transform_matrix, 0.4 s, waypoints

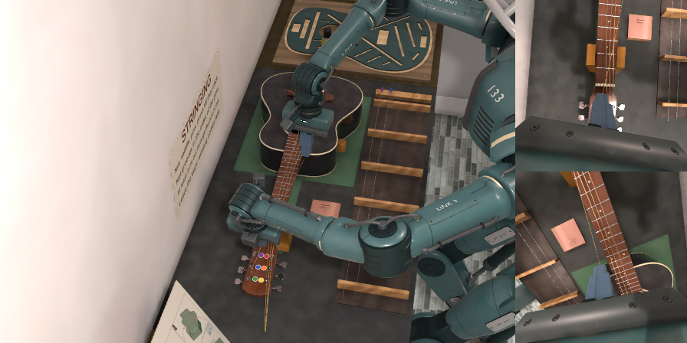R 506 -52 830, 1 2 -100, 98 -18 1, 0. L 551 230 809, -3 -38 -93, -99 16 -3, 0. Base. Camera 284 1339 2086, 17 -71 -69, -98 -22 -2
right matrix: 0.179 0.984 0.011 0.506 0.983 -0.180 0.023 -0.052 0.025 0.006 -1.000 0.830; gripper: 0.000
left matrix: -0.158 -0.987 -0.034 0.551 -0.913 0.159 -0.376 0.230 0.376 -0.028 -0.926 0.809; gripper: 0.000
base: 0.000 0.000 0.000

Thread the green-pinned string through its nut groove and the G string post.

right matrix: 0.179 0.984 0.011 0.506 0.984 -0.179 0.025 -0.050 0.026 0.006 -1.000 0.832
left matrix: -0.158 -0.987 -0.033 0.551 -0.913 0.158 -0.375 0.231 0.376 -0.029 -0.926 0.810
